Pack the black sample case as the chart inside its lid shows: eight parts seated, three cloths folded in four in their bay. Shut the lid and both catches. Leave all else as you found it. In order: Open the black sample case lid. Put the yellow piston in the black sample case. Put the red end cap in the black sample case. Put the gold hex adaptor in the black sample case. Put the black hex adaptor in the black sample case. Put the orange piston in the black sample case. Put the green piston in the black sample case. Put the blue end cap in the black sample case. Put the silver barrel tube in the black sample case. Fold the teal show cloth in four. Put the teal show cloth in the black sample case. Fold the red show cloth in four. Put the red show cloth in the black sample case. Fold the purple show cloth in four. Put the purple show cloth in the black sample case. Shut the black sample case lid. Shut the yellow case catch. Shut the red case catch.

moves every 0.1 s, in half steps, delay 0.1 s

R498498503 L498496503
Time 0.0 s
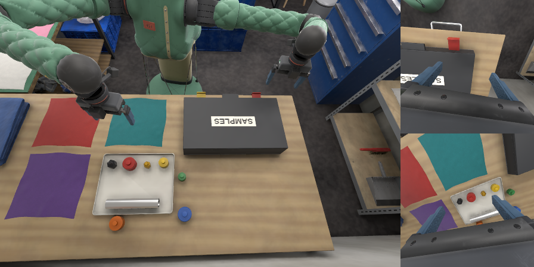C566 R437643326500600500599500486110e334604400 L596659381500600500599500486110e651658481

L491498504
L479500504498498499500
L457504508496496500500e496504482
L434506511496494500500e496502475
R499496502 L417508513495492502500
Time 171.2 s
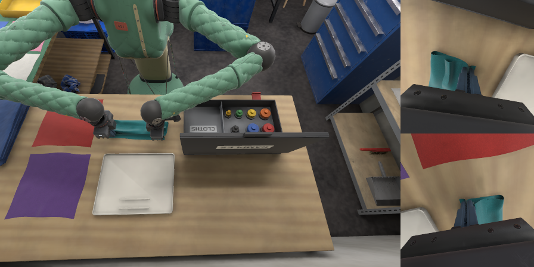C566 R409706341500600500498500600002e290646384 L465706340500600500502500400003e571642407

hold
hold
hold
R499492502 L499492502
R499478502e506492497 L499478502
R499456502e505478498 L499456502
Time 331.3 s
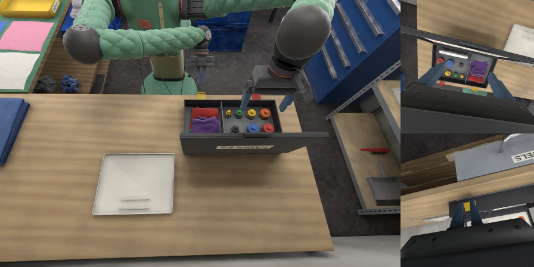C566 R512692407501571429600500502014e412613381 L550612318500599490400499498100e602590437

L497506441e460508448
L498502462e470508460
L497500480
L498498492
hold
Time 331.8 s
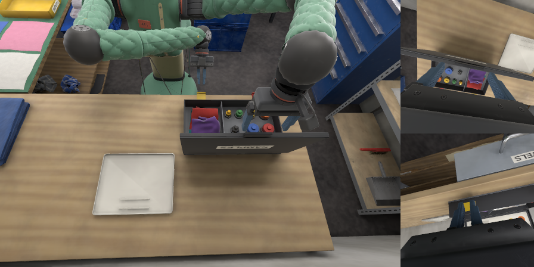C566 R512692407501571429600500502014e413612381 L550614306500599488400500498100e594590428

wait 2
L496506503
L496514503
L496526503
L496530503
L495532504e503518490
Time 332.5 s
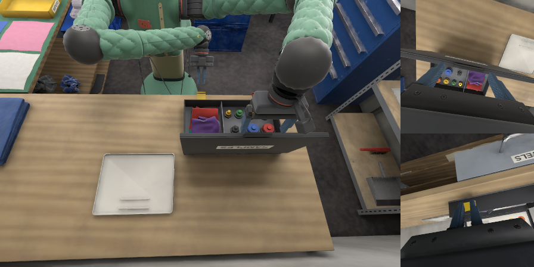C566 R512692407501571429600500502014e412612381 L550617306500599488400500498100e594592427

L495526504e502514492
L496518503
L498510503
L498504503
hold
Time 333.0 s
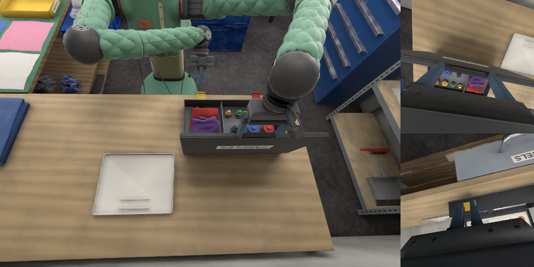C566 R512692407501571429600500502014e412612381 L549624306500599488400500498100e596594428

hold
hold
L496496503500500500496
hold
hold
L499496502498500499496
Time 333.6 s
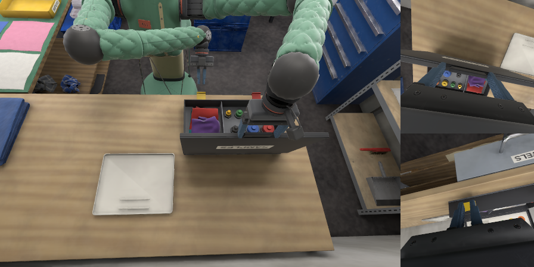C566 R512692407501571429600500502014e412612381 L549625306500599488400500498096e596594427

hold
L498496503500500500496
hold
L496496503500500500496
hold
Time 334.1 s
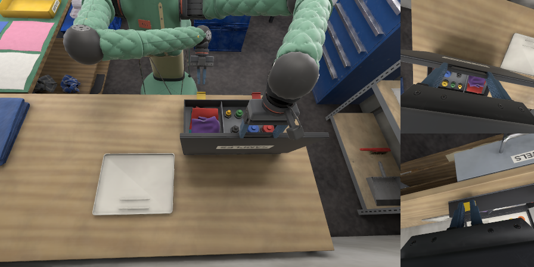C566 R512692407501571429600500502014e412612381 L549625306500599488400500498084e597594428

L499496502500500500496
hold
L501496503500500500496
hold
L501496503500500500496
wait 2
L500496509
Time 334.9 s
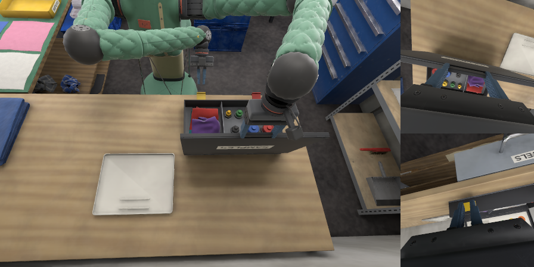C566 R512692407501571429600500502014e413612381 L549624306500599488400500498080e596594427

L498494515
L499494527
L498492536
L499492550e519504520
L499494559e522502526
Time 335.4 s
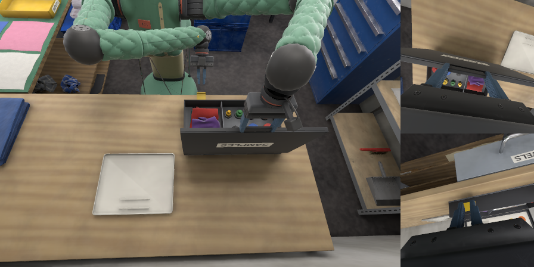C566 R512692407501571429600500502014e413612381 L549624311500599487400500498080e599594431

L498496565
L499498566
L498500565
L498504565e527512529
L498506565e528512532
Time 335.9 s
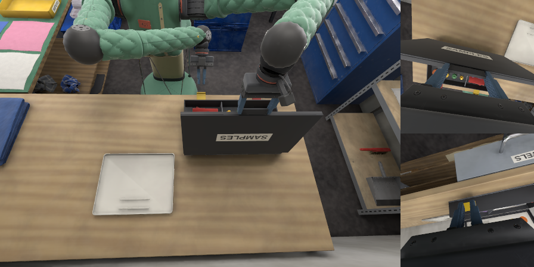C566 R512692407501571429600500502014e412612381 L548624327500599487400500498080e608596441

L498510565e527516529
L499512564503500499500
L499514564
L498518561
L498520561e526522528
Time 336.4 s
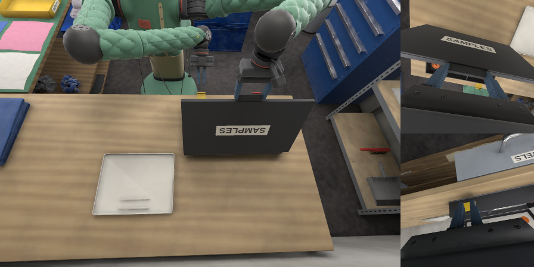C566 R512692407501571429600500502014e412613381 L548628343500599487400500497080e616599451

L498524561e524522527
L499526559e524526527
L500528557e523528524
L498532556e523530524
L499534555e523530524
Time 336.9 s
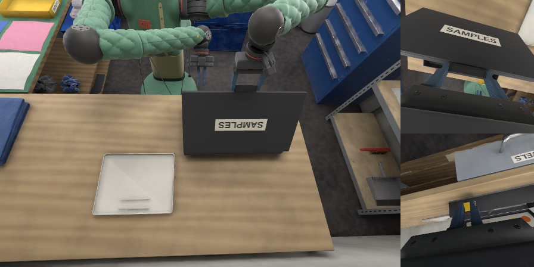C566 R512692407501571429600500502014e412613381 L548635357500599488400500498080e623605460

L498536552e521530523
L500538548
L500540546
L500542546
L499546543
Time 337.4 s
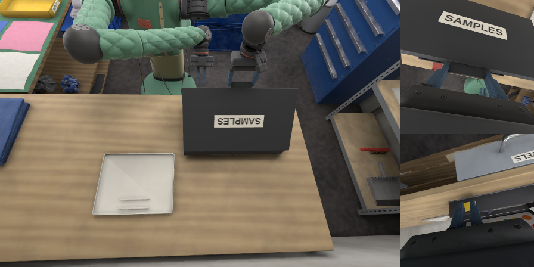C566 R512692407501571429600500502014e412612381 L547646369500599488400500498080e629613468

L500548541503500499500
L499550538e514530519
L501550535e513528519
L500552532e512532516
L499554530e511532513
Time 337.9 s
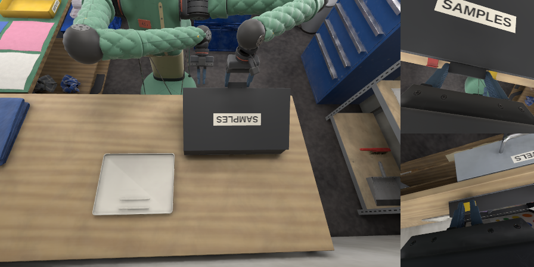C566 R512692407501571429600500502014e412613381 L547659379500599488400500498080e633621474

L500556528e509532512
L501556523503500499500e509526512
L500556521
L500554516
L499552513
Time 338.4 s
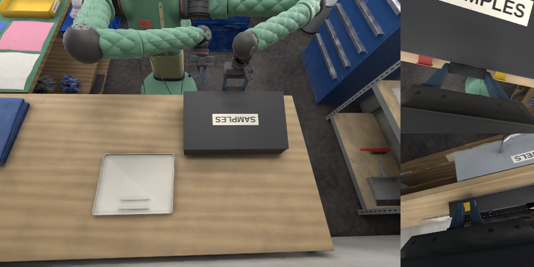C566 R512692407501571429600500502014e412613381 L547674385500599489400500498080e636629478

L500546512
L500542509
L502534505
L500528504
L501522503
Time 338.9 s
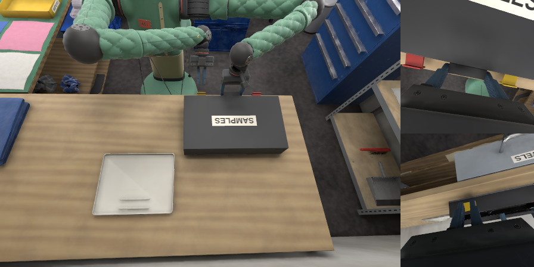C566 R512692407501571429600500502014e412613381 L547686387500599489400500498080e637634480

L501518503
L499510502
L499504502
L500500500
hold
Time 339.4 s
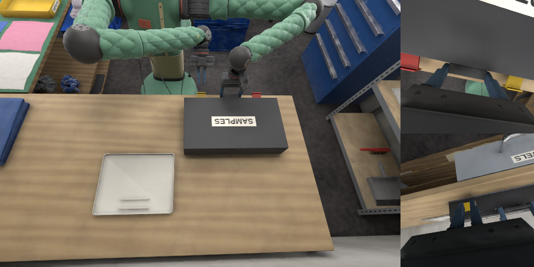C566 R512692407501571429600500502014e412613381 L547690387500599489400500498080e638636480

hold
R498502499498498499500
R498508495497496498500
R498518487492494493500
R496526482489492491500
R496528479488490489500
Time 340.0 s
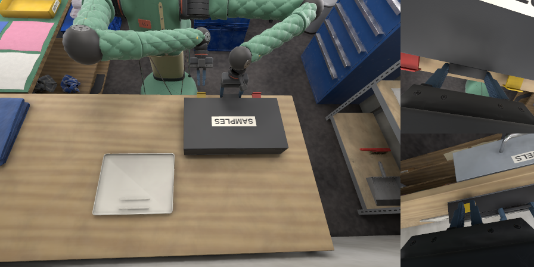C566 R512694406504569427600498504014e411613381 L547690387500599489400500498080e638636480

R495528476489490491500
R496522470491490492500e482510495
R498514467494494494500e484504496 Le498496499
R498506471
R498500478
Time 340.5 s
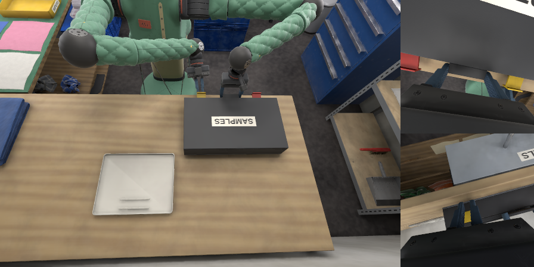C566 R511701398515561422599492512014e407615379 L547690387500599489400500498080e638636480

R499494490
R498486499
R498480503
R499478502
R498476499
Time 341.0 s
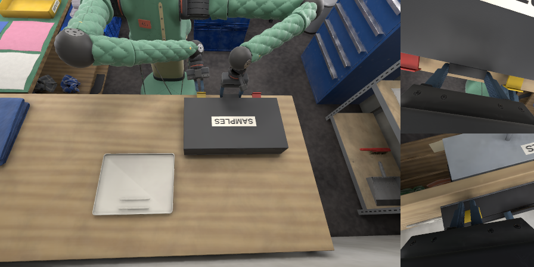C566 R511700396515561422599492513014e405615379 L547690387500599490400500498080e638635480

R499472497
R499472493e492488502
R499474490e491486504
R499476486
R498478483
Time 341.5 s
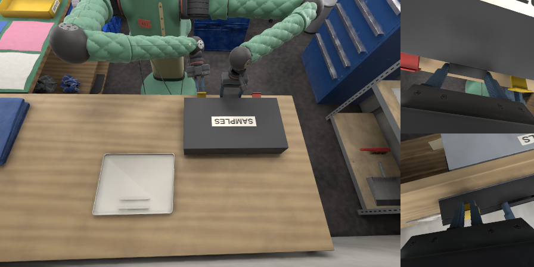C566 R512694394515561422599492513014e402611380 L547690387500599490400500498080e638635480

R498480483
R498482483
R500484484
R499486486
R498490487
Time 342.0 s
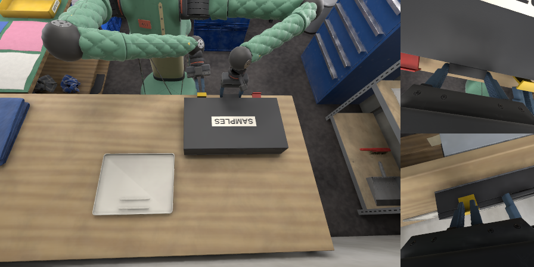C566 R512689389515561422599492513014e398609380 L547690387500599490400500498080e638635480

R499492490
R498494495
R499492493498500499500
hold
hold
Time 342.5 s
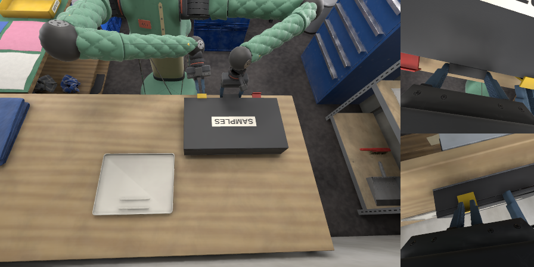C566 R512689387515562423599492513014e397609380 L547690387500599489400500498080e638635480

hold
L500496504500502500516
hold
hold
hold
hold
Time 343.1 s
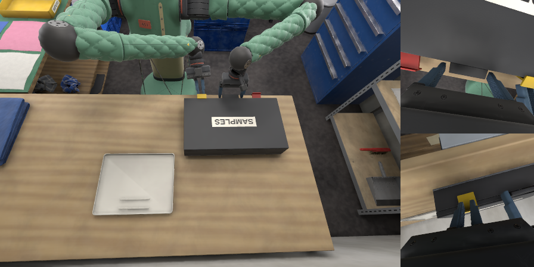C566 R512689387515562423599492513014e397609380 L547690387500599489400500498096e638636480

hold
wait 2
R501492507e511496501 L499486502
R503492520e517494503 L499470502
R505492544e530498503 L497446501
R511496559498498499500e539506504 L498428499
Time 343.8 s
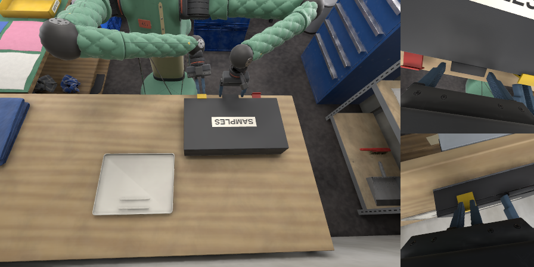C566 R512688389515561422599491513014e398608381 L548687387500599489400500498096e638635481

R538500556500494496500e552514502 L505420487501500498500
R567504544504492493500e562524500 L514422471503500499500
R584506526505490491500e562532500 L523434455504500500500
R590510516505490491500e557534500 L529446445506500501500
R593510511506488490500e556538502 L531450437505500498500
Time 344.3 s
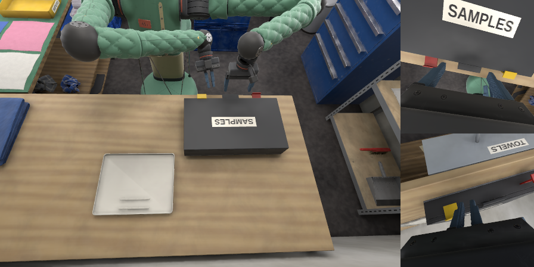C566 R527690400523562425597486518014e411611382 L551669380500600492400500498096e636628477

R594508512506488490500e555538501 L534450436505500498500
R593506511504488489500e554538503 L533452438
R592506512504488489500e553538504 L533454438503500499500
R594508512506486490500e553538507 L533454438504500500500
R593510511506488490500e552542506 L529458440505500498500
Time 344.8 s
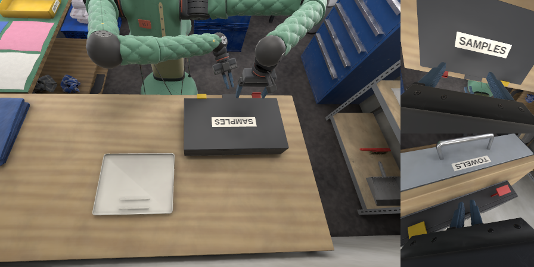C566 R552693403536563431593477527014e426619383 L561657363500600497400500498096e631620469

R591514505506488490500e552544509 L527462448
R589520502503490490500e554548510 L520470461503500499500
R585526495502492492500e555548512 L513476473
R578528491501494494500e550546512 L507484483
R559522480501494494500e535540508
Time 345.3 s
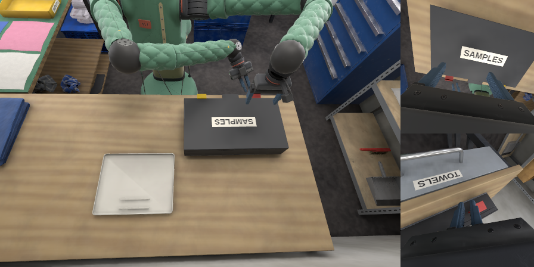C566 R575699403545563437589469533014e439628386 L567650352500600500400500498096e627614461

R541514472e517530503
R517504470e505522498
R505500480e501512498
R499492490
R498486499
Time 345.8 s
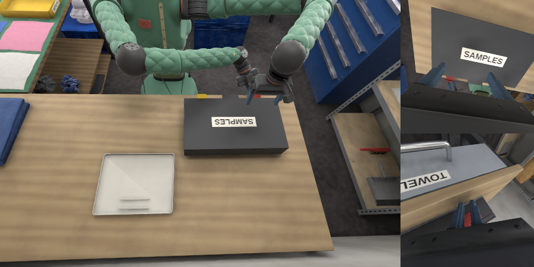C566 R583702397548562438588467535014e443632387 L567649351500600500400500498096e626613461

R498480503
R497478501
R498474499
R497472496
R498470495
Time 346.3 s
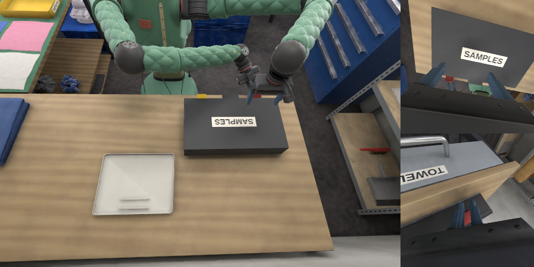C566 R583697397548562438588467535014e443631387 L567649351500600500400500498096e626613461

R498472492e497492501 L499496502
R499474490
R500476488
R499478486
R498480483
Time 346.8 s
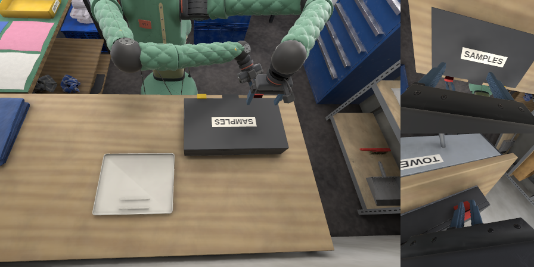C566 R583691394548562438588467535014e441627387 L567649351500600500400500498096e626613461

R497484485
R499486486
R498488487
R499490490
R498494495
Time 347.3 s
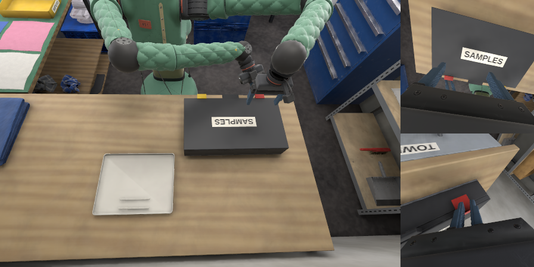C566 R583688390548562438588467535014e439627386 L567649351500600500400500498096e626613461

R498492495
R498492495e506504501
Re506504501
hold
L496496503
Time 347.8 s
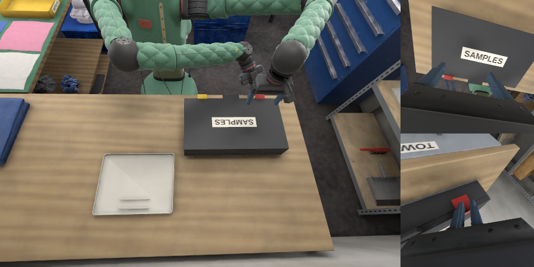C566 R584688389548563439588467535014e439626386 L567649351500600500400500498096e626613461

hold
hold
hold
L496496503
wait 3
R492492509
R491490525
R489490549e512496507
R491494561500500500500e517494510
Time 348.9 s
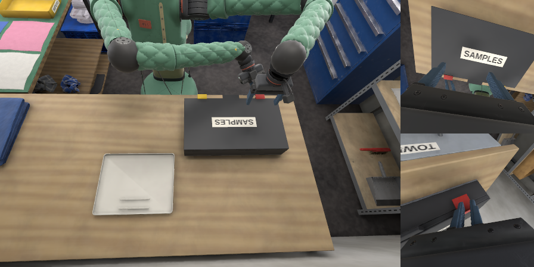C566 R583688391548562438588467535014e439626386 L567649351500600500400500498096e626613461

R493496544e517502507 L499496502
R496496519
hold
hold
R482488511501502503540
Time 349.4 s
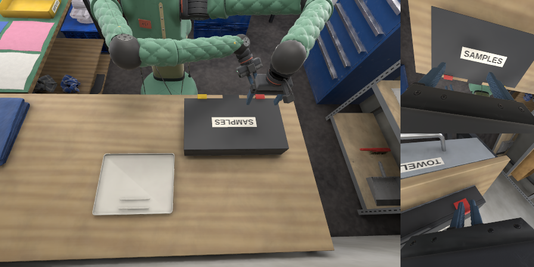C566 R581687399548562438588467535014e441624387 L567649351500600500400500498096e626613461

R464480523504504505540
R447470532507508508540e483482497
R439466535508510511540e480476498
R435462539508510511540e480476498
R431462541509510512540e477478496
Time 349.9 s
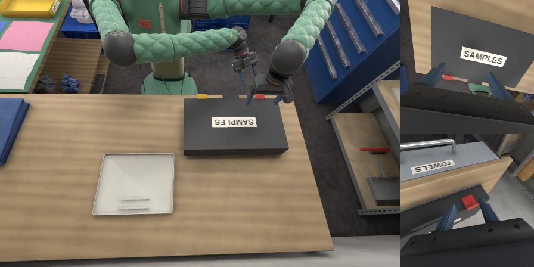C566 R572682405542567439591471530060e437620387 L567649351500600500400500498096e626613461

R431462541509510512500e476476498
R434464541509510512500e478478499
R435464539509510512500
R436464537509510512500
R444468535509508509500
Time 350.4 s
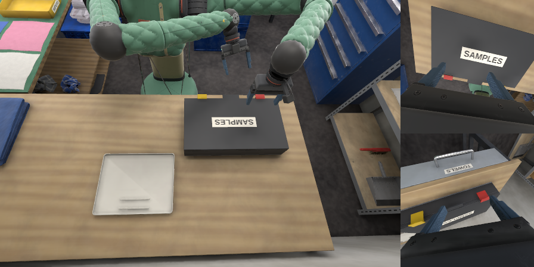C566 R555674414530576442595478520100e430612386 L567649351500600500400500498096e626613461

R455474527505506507500
R469484519504504505500
R481488513503504504500
R491492509
R495496504
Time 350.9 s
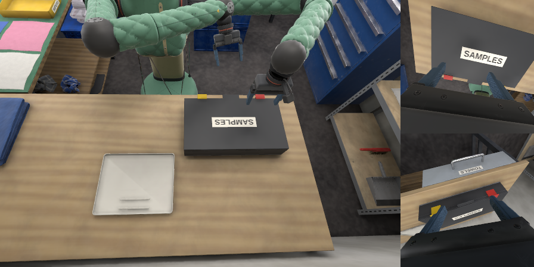C566 R545668420522580444597483514100e426609386 L567649351500600500400500498096e626613461

hold
hold
hold
hold
hold
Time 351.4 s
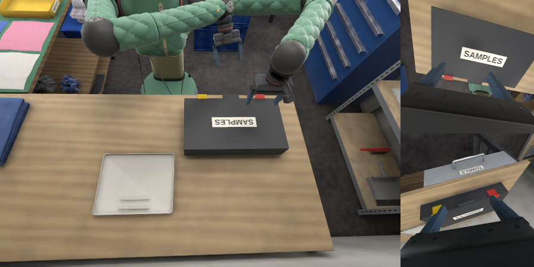C566 R544668420522580444598483514100e426609386 L567649351500600500400500498096e626613461

hold
hold
hold
hold
hold
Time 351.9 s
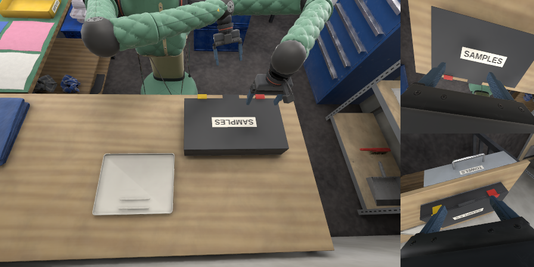C566 R544668421522580444598483514100e426609386 L567649351500600500400500498096e626613461

done
